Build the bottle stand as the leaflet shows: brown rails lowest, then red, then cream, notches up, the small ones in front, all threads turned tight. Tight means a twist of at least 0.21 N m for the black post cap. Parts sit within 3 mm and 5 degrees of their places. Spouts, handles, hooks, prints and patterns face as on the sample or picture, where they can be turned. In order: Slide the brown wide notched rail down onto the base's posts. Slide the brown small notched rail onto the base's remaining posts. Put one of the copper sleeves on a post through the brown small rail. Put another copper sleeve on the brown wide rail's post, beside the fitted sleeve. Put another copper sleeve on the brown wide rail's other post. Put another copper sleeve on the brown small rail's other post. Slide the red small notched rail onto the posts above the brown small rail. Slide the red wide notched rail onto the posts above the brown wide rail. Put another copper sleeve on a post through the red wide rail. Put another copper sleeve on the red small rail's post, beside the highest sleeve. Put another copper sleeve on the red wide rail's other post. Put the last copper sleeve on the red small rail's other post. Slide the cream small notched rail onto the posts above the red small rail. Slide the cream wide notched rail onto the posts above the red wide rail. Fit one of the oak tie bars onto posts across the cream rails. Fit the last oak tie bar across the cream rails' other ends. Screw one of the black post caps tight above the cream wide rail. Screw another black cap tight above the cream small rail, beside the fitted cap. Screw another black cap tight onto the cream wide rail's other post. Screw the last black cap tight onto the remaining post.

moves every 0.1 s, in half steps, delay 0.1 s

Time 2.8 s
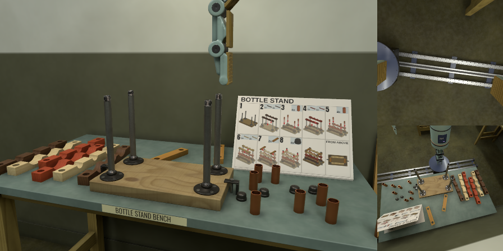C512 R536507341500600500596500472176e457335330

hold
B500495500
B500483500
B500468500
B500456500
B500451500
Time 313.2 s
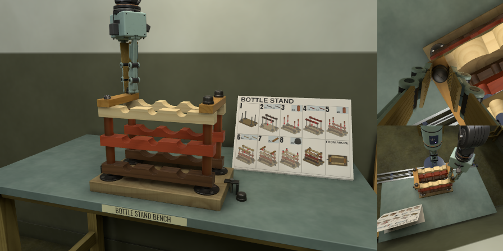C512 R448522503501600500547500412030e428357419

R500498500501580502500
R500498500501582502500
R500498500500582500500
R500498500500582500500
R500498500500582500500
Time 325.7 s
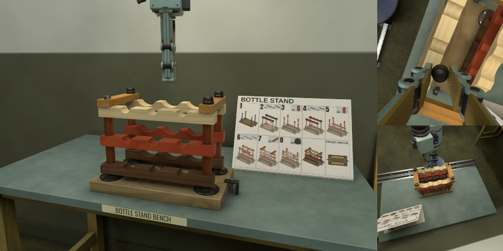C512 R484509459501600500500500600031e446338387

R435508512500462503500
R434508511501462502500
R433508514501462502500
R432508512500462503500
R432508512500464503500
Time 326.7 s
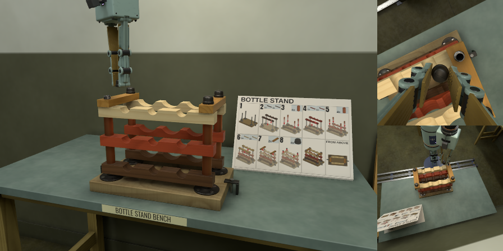C512 R445513466501600500431501572031e425337394

R451512510500474503500
R470516507501484504500
R484516503501492504500
R496510501
hold
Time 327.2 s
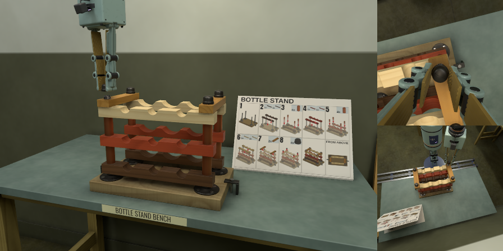C512 R438516467500600500421500562031e422339396

R502500499500500500500
hold
R500500500
R500502500
R500506500502500499500
R500508500503500497500
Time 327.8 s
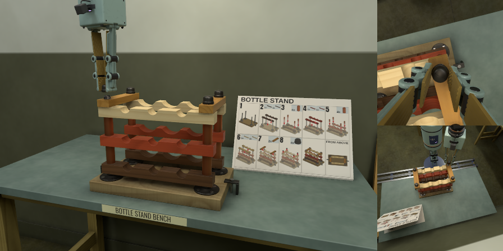C512 R438517467500600500421500562031e422339397

R500508500503500497500
R500508500503500497500
R499508498503500497500
R499508498503500497500
R500508500503500497500
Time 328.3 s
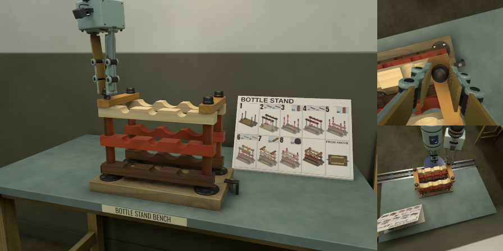C512 R438519467502600503421500562031e421339397

R500508500503500497500
R500506500
R500504500502512499500
R500504500500524500500
R500504500498528501500
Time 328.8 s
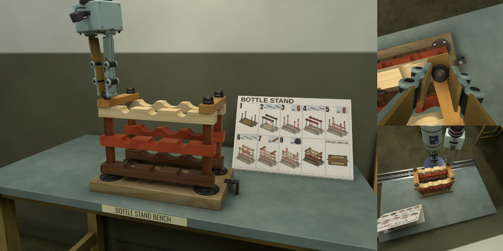C512 R438520467505600505425500566031e420339397

R500504500498528501500
R500504500500530500500
R500504500502530499500
R500504500500528500500
R500504500498526501511
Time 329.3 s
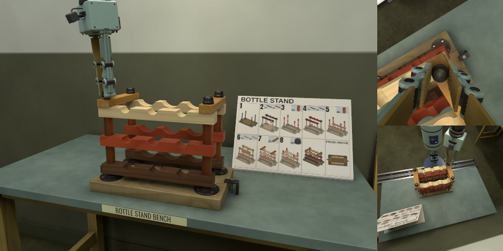C512 R438520467506600504444500583031e420339398

R500504500500518500500
hold
hold
hold
R500498500500496503500
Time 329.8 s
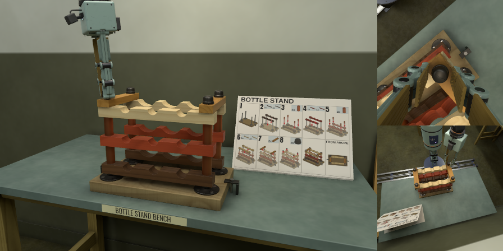C512 R438521467506600503455500589042e420340399

R500498500500488503500
R502498499500480503500
R500500500497472503500
R500500500495466504500
R498500501497466505500
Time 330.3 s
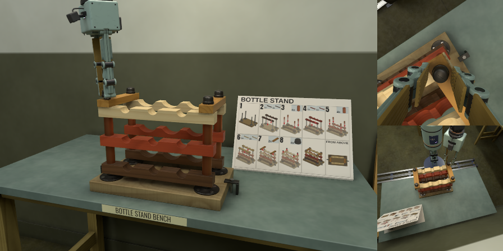C512 R438521467504600502442500582042e421340398

R500498500498470504500
R501498502497474503500
R501500502497480503500
R502500499498488501500
hold
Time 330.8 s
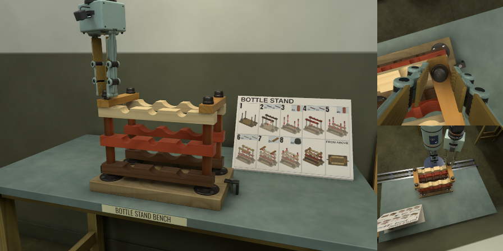C512 R438521468500600500422500563042e422341399

hold
R498500501500500500500
R500500500500500500478
R500500500
hold
hold
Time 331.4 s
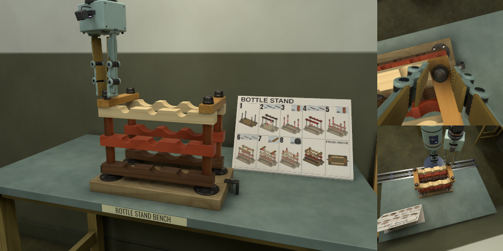C512 R438520467500600500421500561041e423341399

hold
hold
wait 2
R500500500500534500500
R500500500500568500500
R500500500500580500500
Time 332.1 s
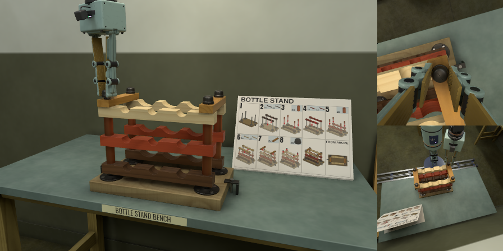C512 R438520467500600500428500569031e422341399

R500500500500580500500
R500500500500580500500
R500500500500580500500
R500500500500580500500
R500500500500582500500
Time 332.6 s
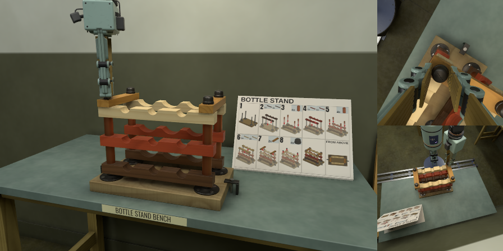C512 R438520467500600500496500600031e423341399

R500500500500582500500
R500500500500580500500
R500500500500580500500
R500500500500580500500
R500500500500580500500
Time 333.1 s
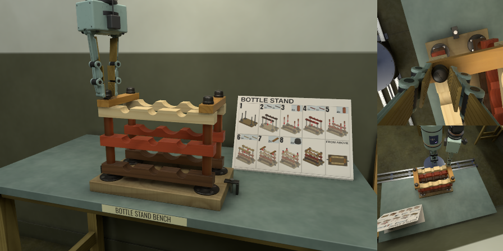C512 R438521467500600500567500574031e423341399

R500500500500580500500
R500500500500580500500
R500500500500582500500
R500500500500582500500
R500500500500580500500
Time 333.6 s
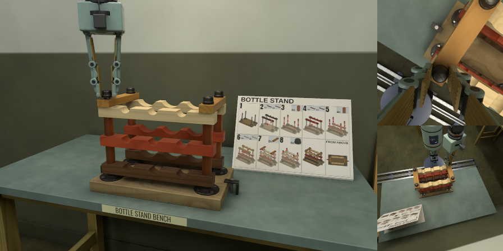C512 R438521467500600500600500498031e423341399

R500500500500580500500
R500500500500580500500
R500500500500580500500
R500500500500582500500
R500500500500580500500
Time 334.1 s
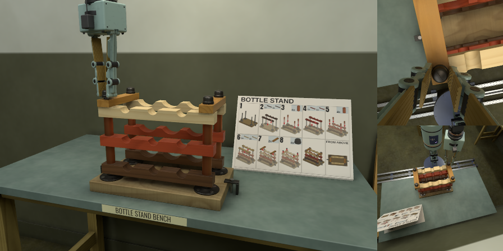C512 R438521467500600500576500435031e423341399

R500500500500580500500
R500500500500580500500
R500500500500580500500
R500500500500582500500
R500500500500582500500
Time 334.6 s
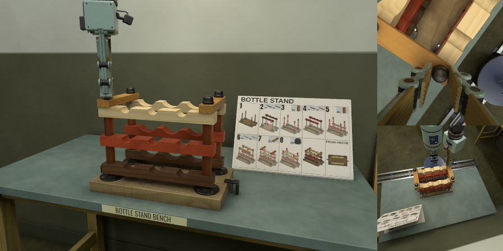C512 R438521467500600500501500400031e423341399

R500500500500580500500
R500500500500580500500
R500500500500580500500
R500500500500580500500
R500500500500582500500
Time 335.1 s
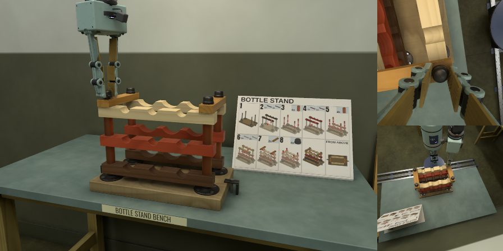C512 R438521467500600500437500422031e422341399

R500500500500582500500
R500500500500580500500
R500500500500580500500
R500500500500558500500
R500500500500526500500
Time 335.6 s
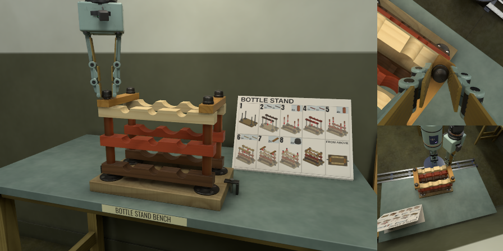C512 R438521467500600500401500489031e423341400

hold
hold
R500500500500500500510
R500500500500500500508
hold
hold
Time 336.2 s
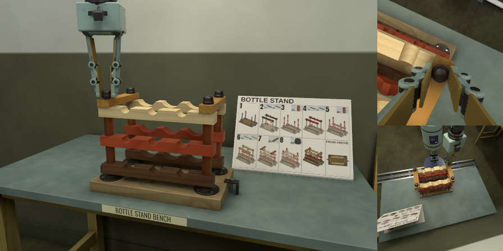C512 R438521467500600500400500501032e423341400

R500500500500492500500
R500500500500462500500
R500500500500432500500
R500500500500420500500
R500500500500418500500
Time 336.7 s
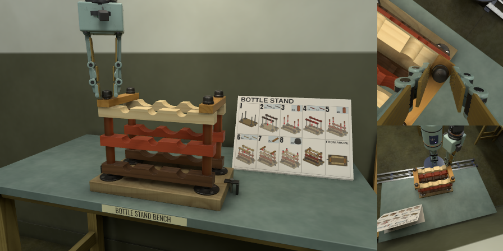C512 R438521467500600500404500473039e423341400

R500500500500420500500
R500500500500420500500
R500500500500420500500
R500500500500420500500
R500500497500420500500
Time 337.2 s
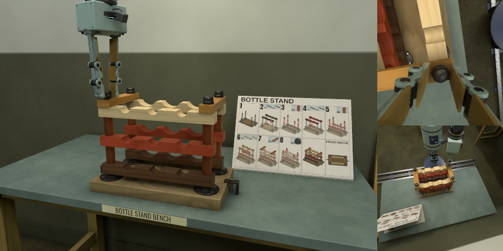C512 R438521467500600500450500414039e422341400

R500500497500418500500
R500500500500418500500
R500500503498420501500
R500500500498420501500
R500500500500420500500
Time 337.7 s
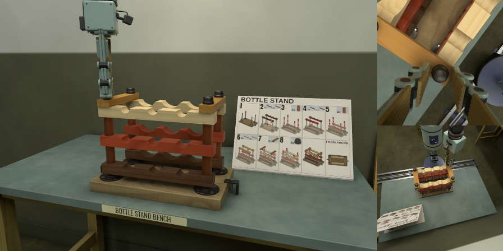C512 R438521467500600500525500403039e423341400

R500500500502420499500
R500500500500418500500
R500500500500420500500
R500500500500420500500
R500500500500420500500
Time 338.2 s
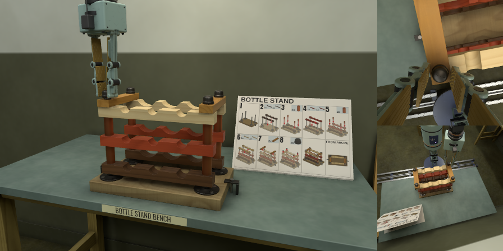C512 R438521467500600500585500448039e423341400

R500500500500420500500
R500500500500420500500
R500500500500418500500
R500500500500418500500
R500500500500420500500
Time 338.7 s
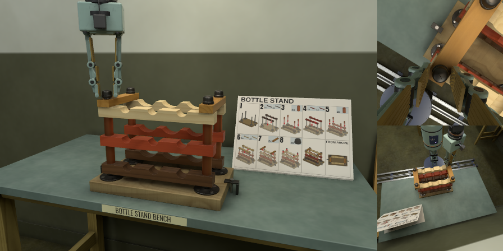C512 R438521467500600500597500523039e423341400

R500500500500420500500
R500500500500420500500
R500500500500420500500
R500500500500420500500
R500500500500420500500
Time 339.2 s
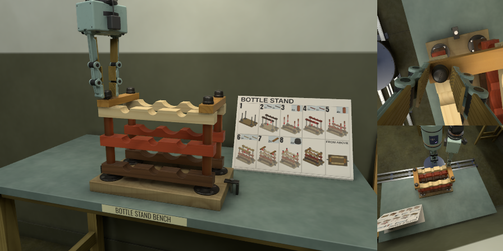C512 R438521467500600500554500584039e423341400

R500500500500418500500
R500500500500418500500
R500500500500420500500
R500500500500420500500
R500500500500420500500
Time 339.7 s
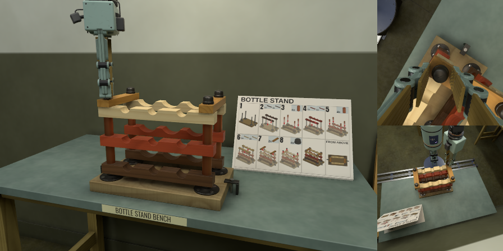C512 R438521467500600500472500596039e423341400

R500500500500420500500
R500500500500420500500
R500500500501420502500
R500500500501432502481
R502500499500464500500
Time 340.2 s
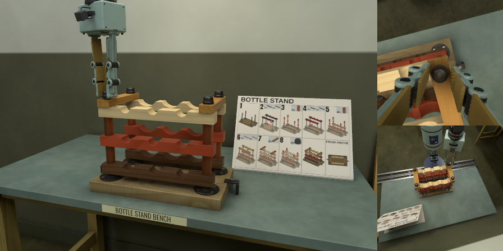C512 R437521467500600500417500556039e423341400

R500500500500494500500
R500500500500510500500
R500500500500524500500
R500500500500550500500
R500500500500572500500
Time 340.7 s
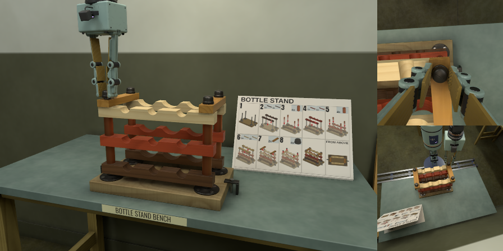C512 R438521467500600500413500549031e423341400

R500500500500580500500
R500500500500580500500
R500500500500580500500
R500500500500580500500
R500500500500580500500
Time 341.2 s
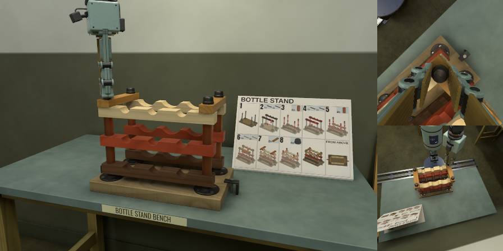C512 R437521467500600500468500595031e423341400

R500500500500580500500
R500500500500580500500
R502500499500580500500
R502500499500580500500
R502500499500580500500
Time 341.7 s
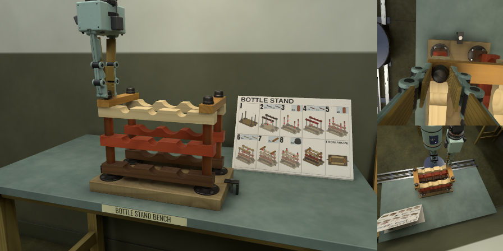C512 R437521467500600500543500590031e423341400

R500500500500580500500
R500500500500580500500
R502500499500580500500
R502500499500580500500
R502500499500580500500
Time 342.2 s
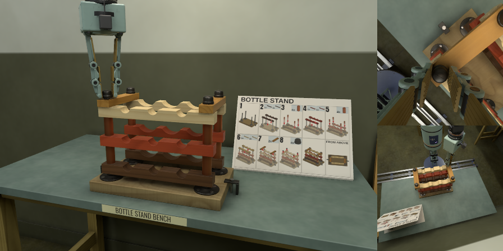C512 R438521467500600500594500535031e423341400

R499500498498580501500
R499500498498580501500
R499500498500580500500
R500500497500580500500
R500500497500580500500
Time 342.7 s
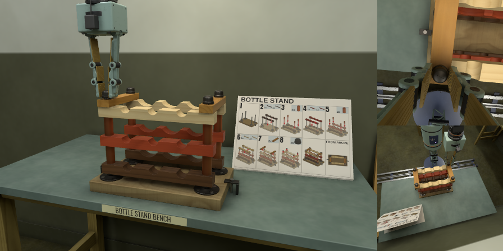C512 R438521467500600500592500460031e423341400

R499500498498580501500
R499500498498580501500
R499500498500580500500
R499500498500580500500
R499500498500580500500
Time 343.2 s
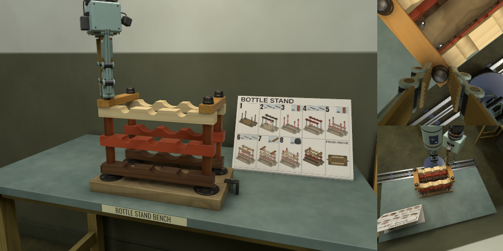C512 R438521467500600500538500408031e423341400

R500500500500580503500
R500500500501580502500
R500500500500580500500
R499500498499578498500
R500500500500580500500
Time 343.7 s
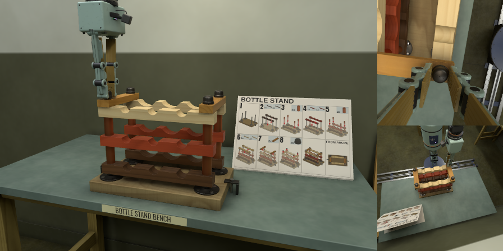C512 R438521467500600500457500410031e422341400

R500500500501580502500
R500500500501580502500
R500500500500580500500
R500500500498580501500
R500500500500580500500
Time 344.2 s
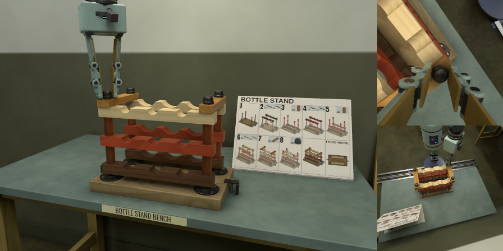C512 R438521467500600500406500465031e423341400

R500500500500562500500
R500500500500528500500
hold
R500500500500500500500
hold
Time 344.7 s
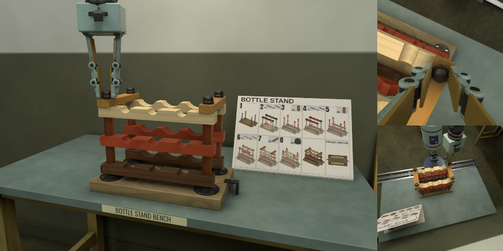C512 R438521467500600500400500500031e423341400

R500500500500500500510
R500500500500500500508
hold
hold
R500500500500480500500
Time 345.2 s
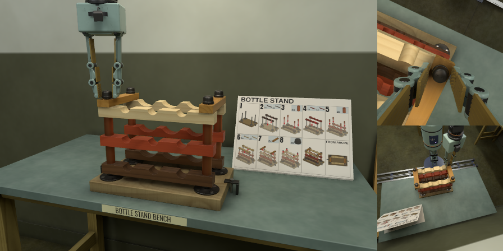C512 R438521467500600500400500500039e423341400

R500500500500448500500
R500500500500426500500
R500500500500420500500
R500500500500420500500
R500500500500420500500
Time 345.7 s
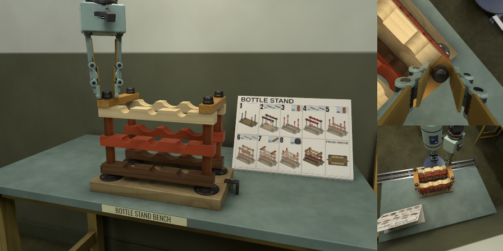C512 R438521467500600500412500453039e423341400

R500500500500418500500
R500500500500418500500
R500500500500420500500
R500500500500420500500
R500500500500420500500
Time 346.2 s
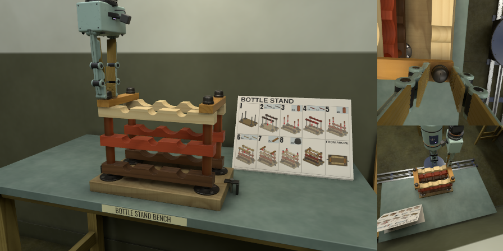C512 R438521467500600500477500403039e423341400

R500500500500420500500
R500500500500420500500
R500500500500420500500
R500500500500418500500
R500500500500418500500
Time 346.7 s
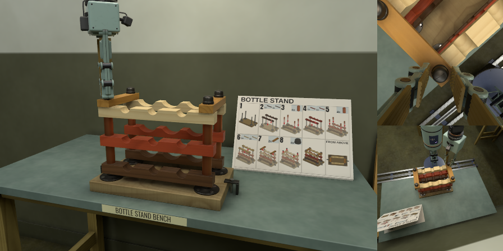C512 R438521467500600500545500411039e423341400

R500500500500420500500
R500500500500420500500
R500500500500420500500
R500500500500420500500
R500500500500420500500
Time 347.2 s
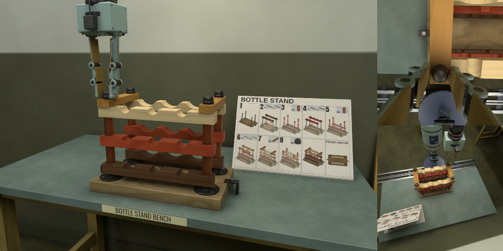C512 R438521467500600500595500468039e423341400

R500500500500420500500
R500500500500420500500
R500500500500418500500
R500500500500418500500
R500500500500420500500
